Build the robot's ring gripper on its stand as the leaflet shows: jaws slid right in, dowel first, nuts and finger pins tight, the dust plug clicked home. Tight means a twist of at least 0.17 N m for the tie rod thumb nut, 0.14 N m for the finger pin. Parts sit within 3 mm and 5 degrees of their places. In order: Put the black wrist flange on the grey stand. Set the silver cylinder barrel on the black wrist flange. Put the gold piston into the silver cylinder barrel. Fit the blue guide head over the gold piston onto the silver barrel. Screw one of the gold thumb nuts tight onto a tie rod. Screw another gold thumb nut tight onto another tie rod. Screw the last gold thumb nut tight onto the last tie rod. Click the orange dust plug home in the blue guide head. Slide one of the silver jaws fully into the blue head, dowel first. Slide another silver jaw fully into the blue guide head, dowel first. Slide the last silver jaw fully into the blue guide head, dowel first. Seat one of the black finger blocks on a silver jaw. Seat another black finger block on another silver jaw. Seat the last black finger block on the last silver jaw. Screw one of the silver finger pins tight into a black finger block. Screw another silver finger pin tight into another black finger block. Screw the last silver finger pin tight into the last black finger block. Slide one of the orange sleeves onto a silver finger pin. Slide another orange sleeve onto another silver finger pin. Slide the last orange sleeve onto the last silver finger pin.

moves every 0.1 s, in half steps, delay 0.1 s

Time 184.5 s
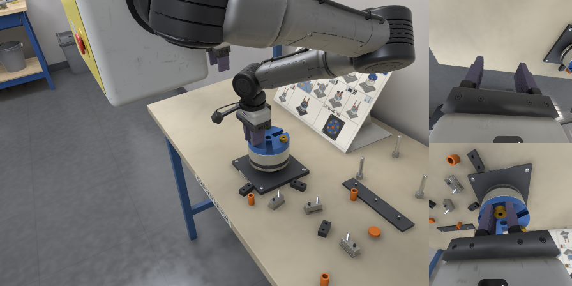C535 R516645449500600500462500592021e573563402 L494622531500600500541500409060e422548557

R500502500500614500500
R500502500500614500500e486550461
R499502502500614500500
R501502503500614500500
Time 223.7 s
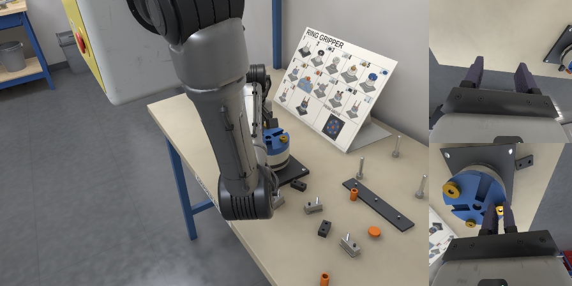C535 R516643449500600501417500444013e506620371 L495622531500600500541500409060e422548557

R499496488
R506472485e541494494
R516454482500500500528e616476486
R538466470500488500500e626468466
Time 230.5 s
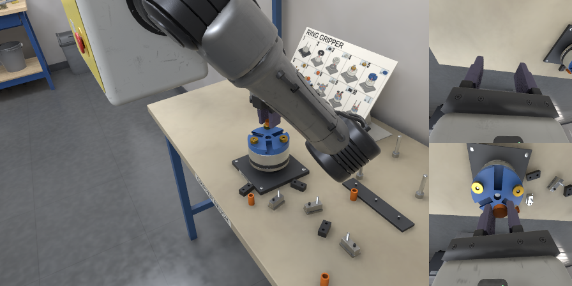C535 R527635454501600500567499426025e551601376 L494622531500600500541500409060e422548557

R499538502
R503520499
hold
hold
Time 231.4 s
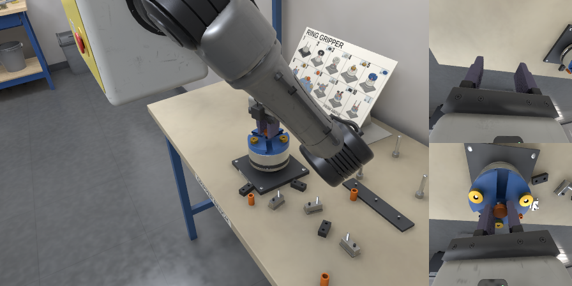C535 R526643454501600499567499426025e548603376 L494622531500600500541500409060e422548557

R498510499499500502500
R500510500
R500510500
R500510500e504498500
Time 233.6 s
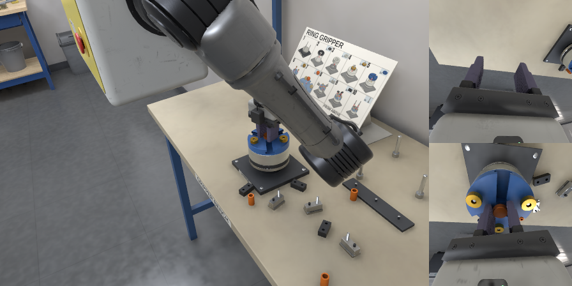C535 R526646454501600499567498425025e548603376 L494622531500600500541500409060e422548557

hold
hold
hold
hold
R500480500
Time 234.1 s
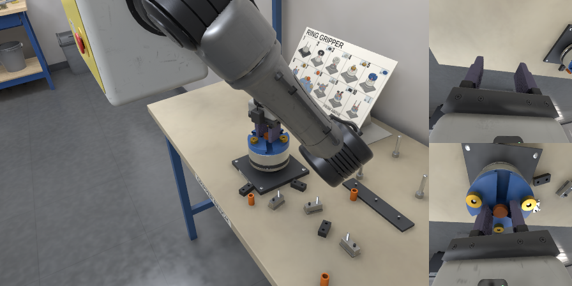C535 R526646454501600499567499425035e548603376 L494622531500600500541500409060e422548557

R500460496
R500448478500502500500
R500456453
R499486425500502500500
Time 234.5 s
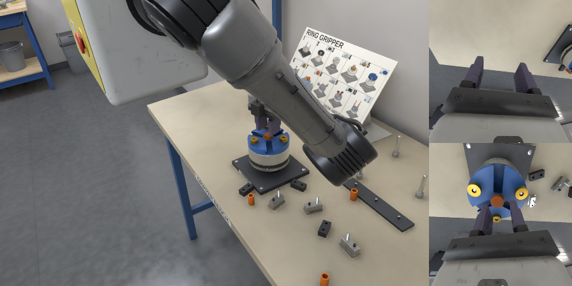C535 R526638451501600499566499425035e550602375 L494622531500600500541500409060e422548557

R501520408500504500500
R501538399
R500542401500502500500
R501546408500502500500e496488401
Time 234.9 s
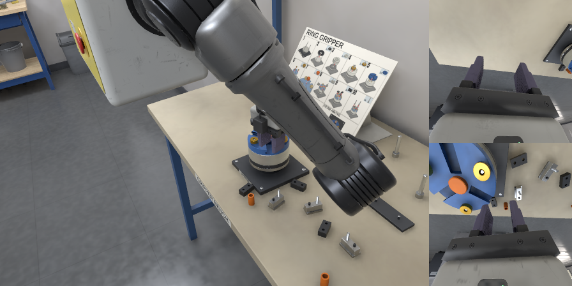C535 R526642432501600499565499424035e550602358 L494622531500600500541500409060e422548557

R501552417499504502500e494486413
R501558442e489492438
R499560468e485500468
R498550490
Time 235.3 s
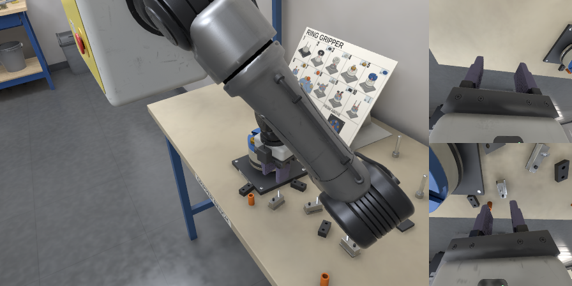C535 R526653417500600499563499422035e549600340 L495622531500600500541500409060e422548557

R501536498
R502518501
R500506500
hold
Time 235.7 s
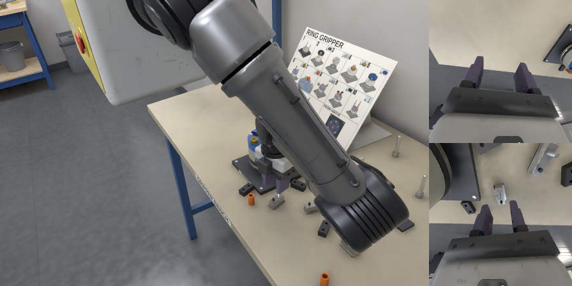C535 R526659417500600499563499423035e547601339 L494622531500600500541500409060e422548557

hold
R501516498503500499500
R501534498
R499546497
R499548502
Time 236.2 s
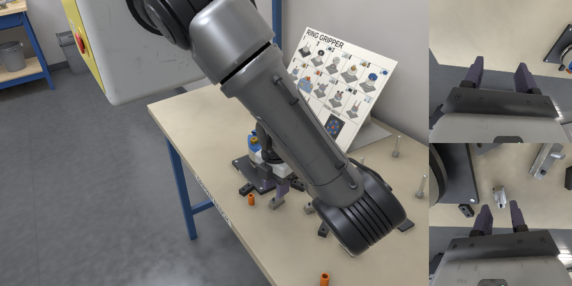C535 R526664416500600500563500422035e546602338 L494622531500600500541500409060e422548557

R499542502
R500534500
R501520498
hold
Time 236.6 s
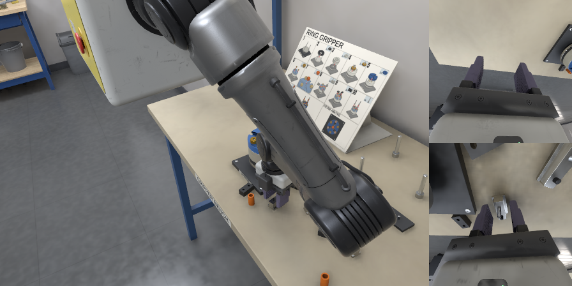C535 R526672417500600500563500423035e543604340 L494622531500600500541500409060e422548557

hold
R500498500500500500465
hold
hold
hold
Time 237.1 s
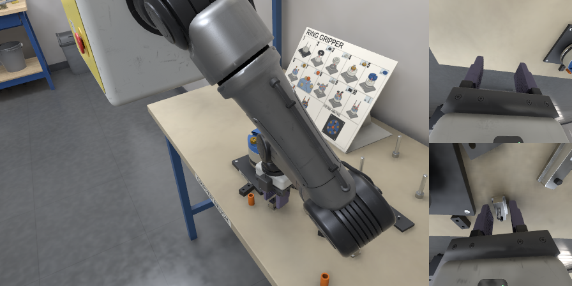C535 R526672417500600500563500423029e543604340 L494622531500600500541500409060e422548557

hold
hold
hold
hold
R500482500
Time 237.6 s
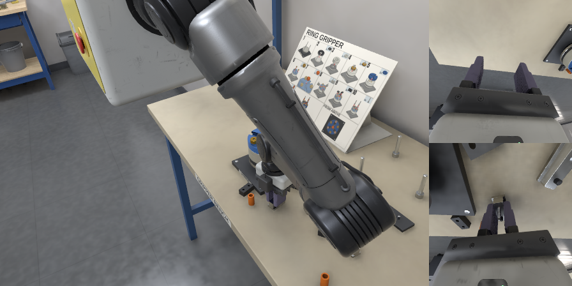C535 R526672417500600500563500423015e543604340 L494622531500600500541500409060e422548557

R500458500
R502428501e524482492
R502408501
R503396506
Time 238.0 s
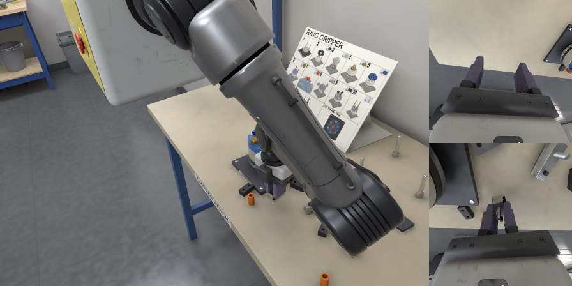C535 R526662417500600500563500423015e545602338 L494622531500600500541500409060e422548557

R507394517
R521408542500504500500
R533426567500510500500
R540452588500512500500e525500585
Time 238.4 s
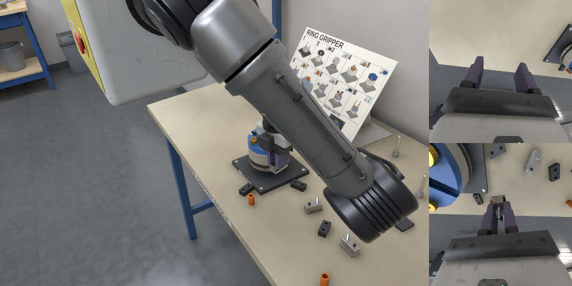C535 R529642422500600500562500421015e551599342 L494622531500600500541500409060e422548557

R544470597500512500500e523498593
R549480600501512498500
R549482600501512498500
R546482601502512501500
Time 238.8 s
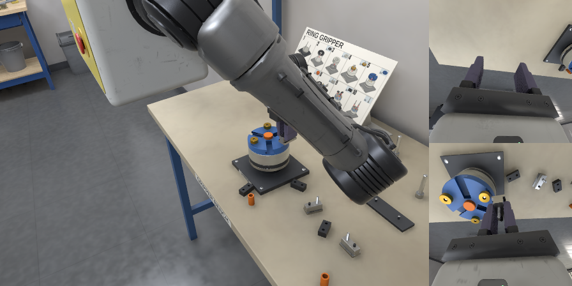C535 R539636442501600500554500416015e555599360 L494622531500600500541500409060e422548557

R547484599502512501500
R544496593501512498500
R539516581501512498500
R523542551
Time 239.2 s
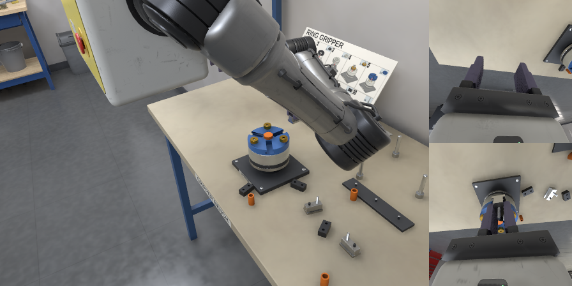C535 R548634462500600500547500412015e556597379 L495622531500600500541500409060e422548557

R510558519
R495554497
R485536490
R479518489
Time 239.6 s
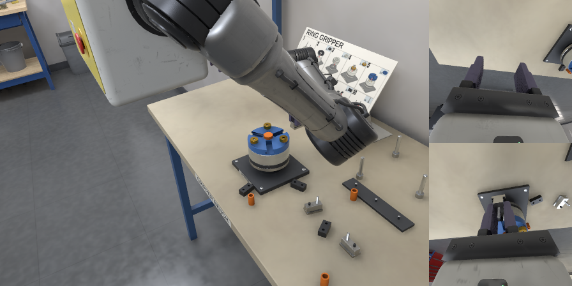C535 R549644466500600501545500411015e553598384 L494622531500600500541500409060e422548557

R479506489e498504490
R486502493
R496498495
hold
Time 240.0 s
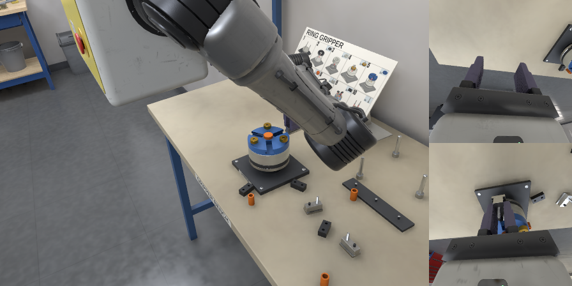C535 R546646464501600501545500411015e552599382 L494622531500600500541500409060e422548557

hold
R499500502
R496502500
R492502498
R491500495498502499500
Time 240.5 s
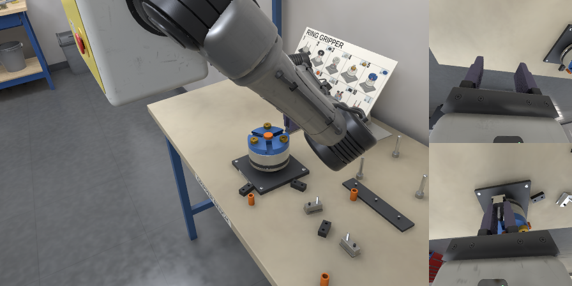C535 R545646464501600501545500411015e552600382 L494622531500600500541500409060e422548557

R493498496
R494500499
hold
R496504498
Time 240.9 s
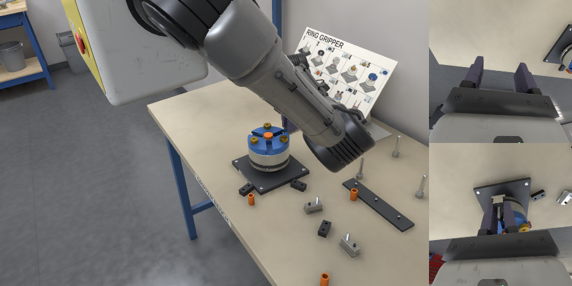C535 R544646464501600500544499410015e551600382 L495622531500600500541500409060e422548557

R495504497
R493502496
R493500496
R493500496
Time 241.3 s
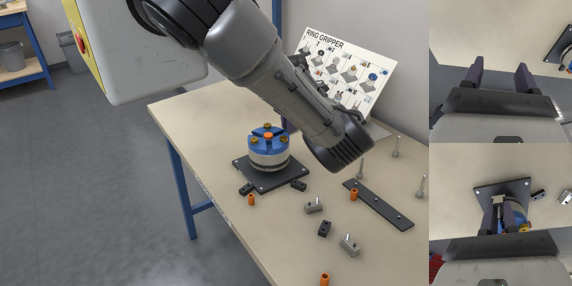C535 R544646463501600500544499410015e551600382 L495622531500600500541500409060e422548557

R491498495
R489498494
R489500494
R491500495
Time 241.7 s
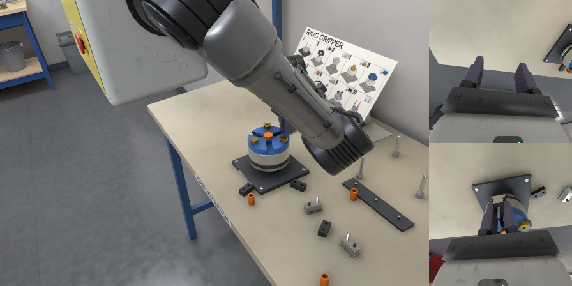C535 R542646462501600500544499410015e550601381 L494622531500600500541500409060e422548557

R491500495
R489498494
R489498494
R491500495
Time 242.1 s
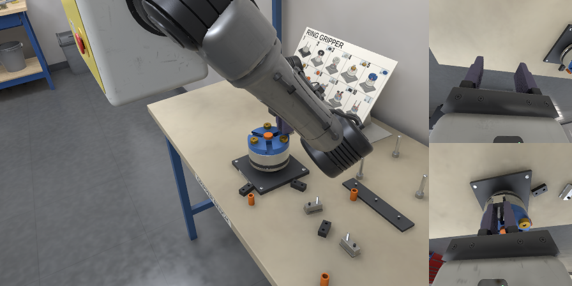C535 R540646461501600500544499410015e549602380 L494622531500600500541500409060e422548557

R493500496
R491498495
R491498495
R491500495
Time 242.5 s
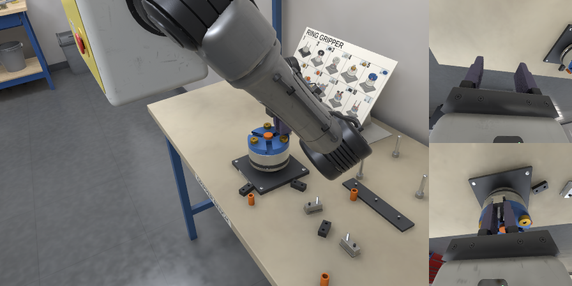C535 R538646460501600500544499410015e549602379 L494622531500600500541500409060e422548557

R491500495
R489500494
R489498494
R489498494
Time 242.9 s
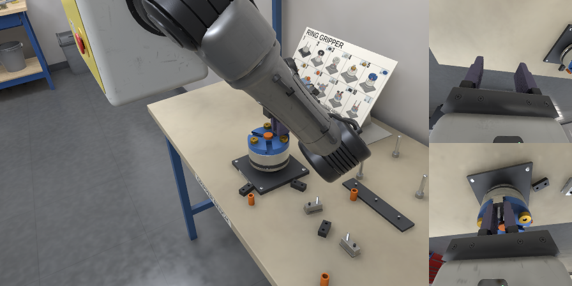C535 R536646459501600500544499410015e548603378 L494622531500600500541500409060e422548557

R491500495
hold
R495500497499500502500
hold
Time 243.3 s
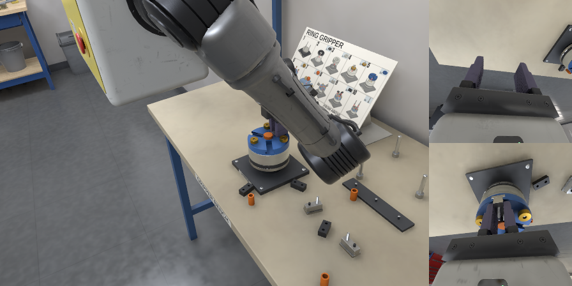C535 R535646459501600500544500410015e548603378 L495622531500600500541500409060e422548557

hold
R498500499500500500500
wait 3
R500500500
hold
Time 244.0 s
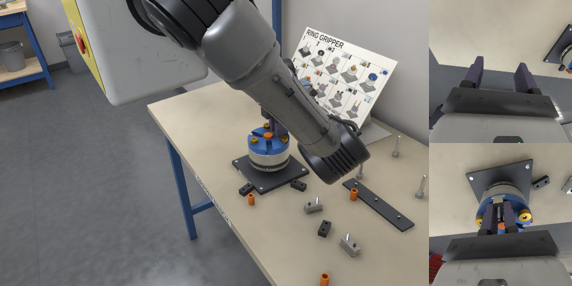C535 R535646459501600500544500410015e548603378 L494622531500600500541500409060e422548557

hold
hold
R500500500500500500511
hold
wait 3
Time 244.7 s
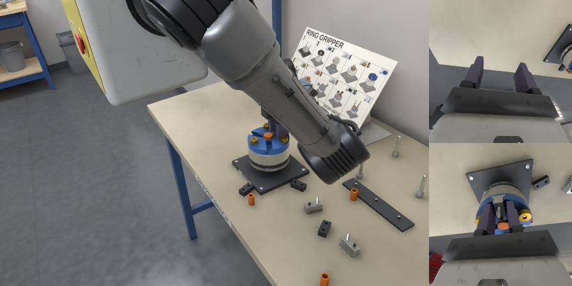C535 R535646459501600500544500410026e548603378 L494622531500600500541500409060e422548557

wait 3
R496482498
R495462497
R499440493
R506432480499496502508
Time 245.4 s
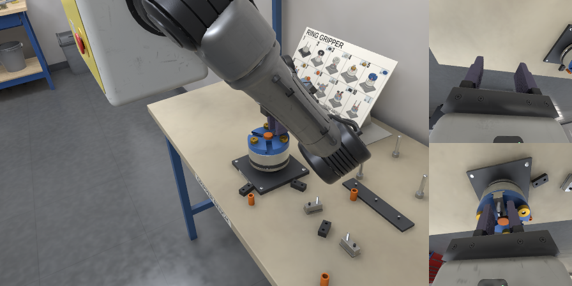C535 R534642458501600500544500410026e548603378 L494622531500600500541500409060e422548557

R514450460499480502500
R523480440499462502500
R529506418500452500500
R533520407500448500500
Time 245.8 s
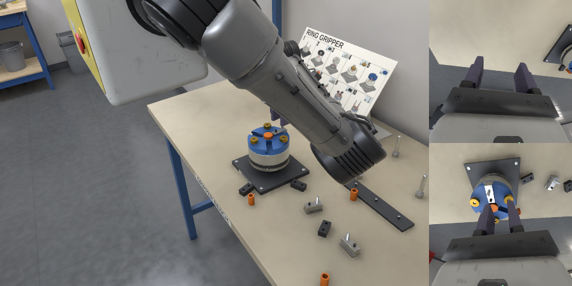C535 R537633451500600500556500417031e554600372 L494622531500600500541500409060e422548557

R534526400498446499500e535462399
R536526401498446499500e532456399
R536526401499446502500
R533528402499448502500
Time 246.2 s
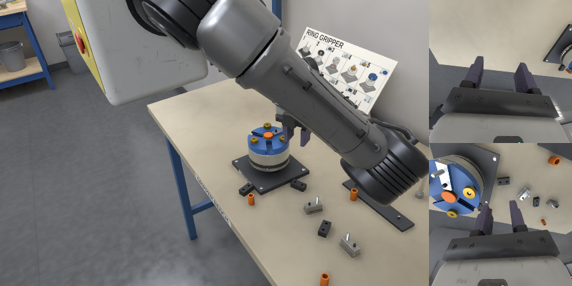C535 R544637431501600500583499444034e561592351 L494622531500600500541500409060e422548557

R536526401500448500500
R535526403500446500500
R536526401500446500500
R535526403500448500500
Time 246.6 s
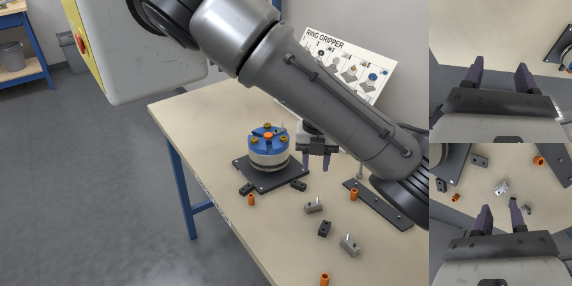C535 R551643411500600500598500480034e563582331 L494622531500600500541500409060e422548557

R536526401500448500500
R534526405500448500500
R530524412498450499500
R526524424498456499500
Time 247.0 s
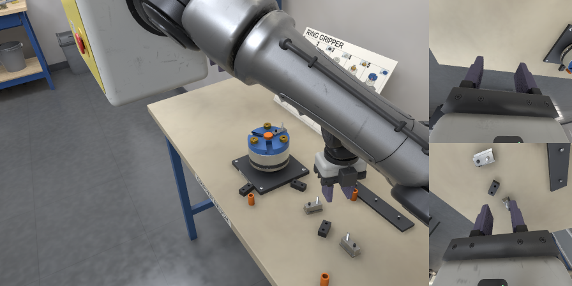C535 R558648390500600501598500517034e561571314 L494622531500600500541500409060e422548557

R521532443500468500500
R513540462500480500500
R507540481
R503532495e503508511
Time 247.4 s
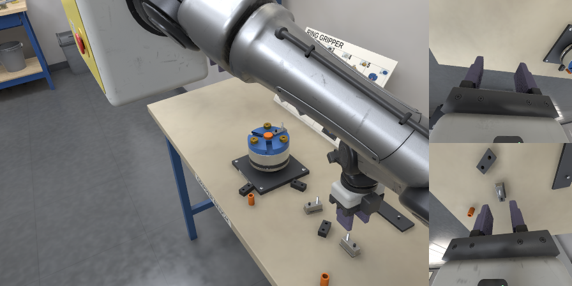C535 R563655378500600500591499541034e559566308 L494622531500600500541500409060e422548557

R500518500
R502506501500500500500
hold
hold
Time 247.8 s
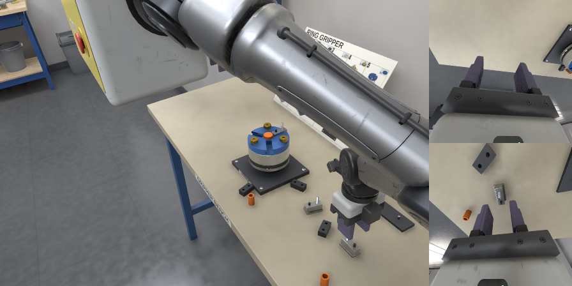C535 R563659377500600500591499542034e559567309 L494622531500600500541500409060e422548557

R500516500
R500534500
R498546499
R500546500
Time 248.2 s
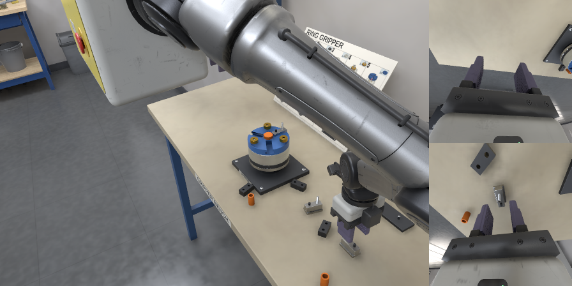C535 R563663377500600500591500542034e559569310 L494622531500600500541500409060e422548557

R500542500
R500534500
R500520500
hold
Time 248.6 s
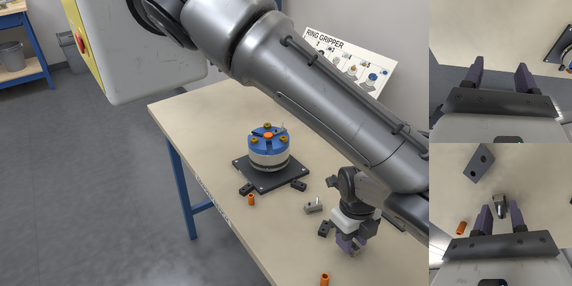C535 R563672377500600500591500542034e558574313 L494622531500600500541500409060e422548557

hold
R500498500500500500466
hold
hold
hold
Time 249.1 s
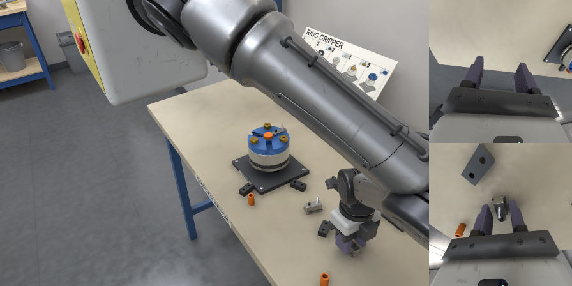C535 R563672377500600500591500542034e558574313 L494622531500600500541500409060e422548557

hold
hold
hold
hold
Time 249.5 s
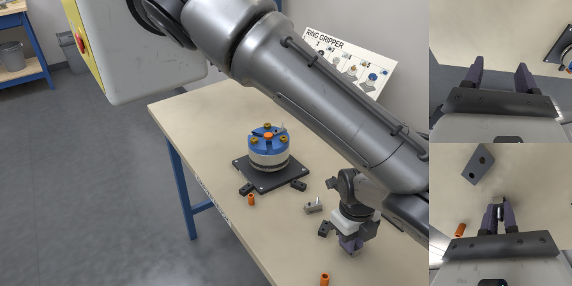C535 R563672377500600500591500542015e558574313 L494622531500600500541500409060e422548557

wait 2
R500482500
R500458500
R495430509
R486414522
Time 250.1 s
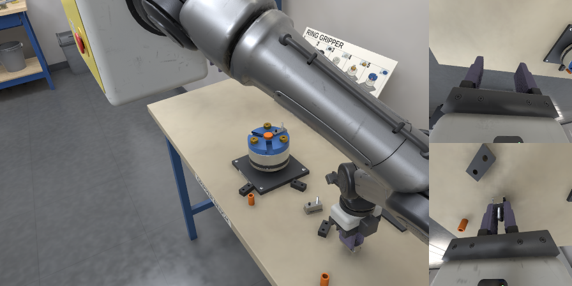C535 R563667377500600500591500542015e558572312 L494622531500600500541500409060e422548557

R471422548499492502500
R457438570499486502500
R446458587500482500500
R441468591500484500500e523538568
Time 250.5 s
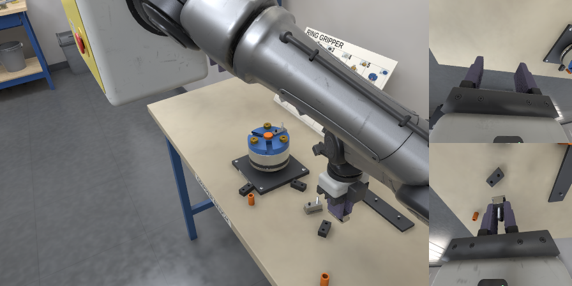C535 R556652388500600500588500548015e561570313 L494622531500600500541500409060e422548557

R440474593500484500500
R442472594500484500500
R440472593500484500500
R440472593502484501500
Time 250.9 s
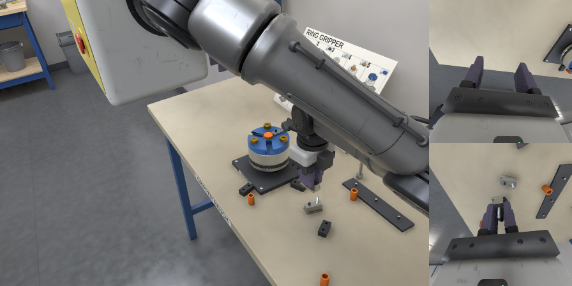C535 R544646407500600500582500557015e565579328 L494622531500600500541500409060e422548557

R440472593502484501500
R443472592500484500500
R441474591500484500500
R441474591500484500500e494520614
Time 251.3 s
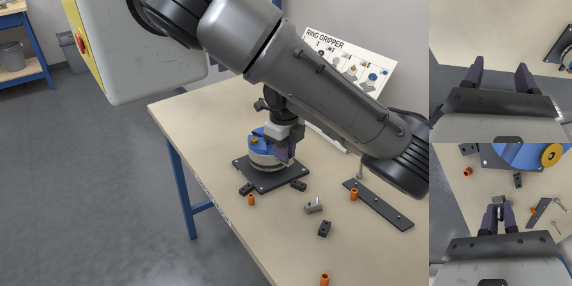C535 R531640426500600500575500567015e566587349 L494622531500600500541500409060e422548557

R441472591500484500500
R442472594500484500500
R440472593502484501500
R440472593502484501500
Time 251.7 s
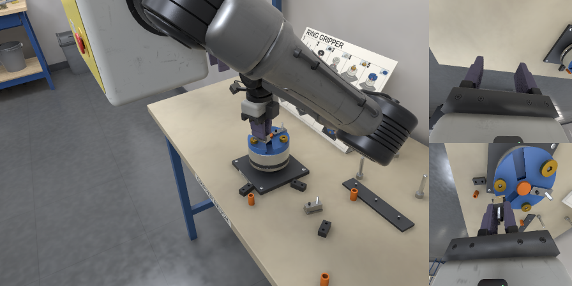C535 R519635445500600500566500575015e563590373 L495622531500600500541500409060e422548557

R441472591500484500500
R443480588500484500500
R452508574500486500500
R464540556500490500500
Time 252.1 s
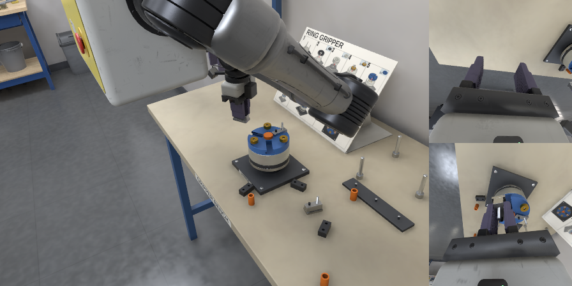C535 R507630464500600500557500582015e556591396 L494622531500600500541500409060e422548557

R481560528
R495564509
R507554495502500501500
R515536490
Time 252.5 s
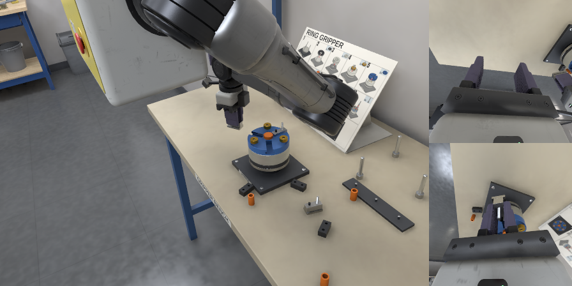C535 R504642469500600500555500584015e549593402 L494622531500600500541500409060e422548557

R519516485
R522504484
R516500490
hold
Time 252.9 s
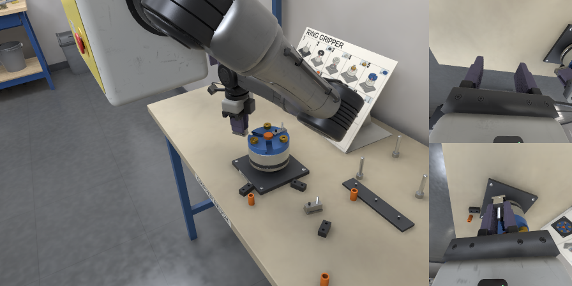C535 R507645467500600500555500584015e551594398 L494622531500600500541500409060e422548557

hold
hold
hold
R504500497
R507500495
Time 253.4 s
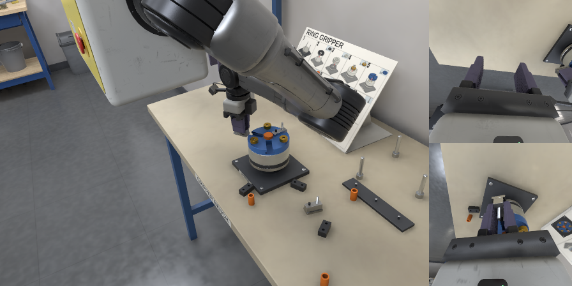C535 R508646467500600500555500584015e551594397 L494622531500600500541500409060e422548557

R510500494
R509500496
hold
R503500499
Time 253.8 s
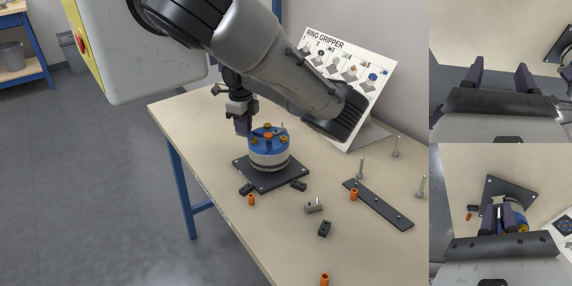C535 R509646466500600500555500584015e552594396 L494622531500600500541500409060e422548557

R503502499
R504504497499500497500
R505502496
R505500496
R506500497
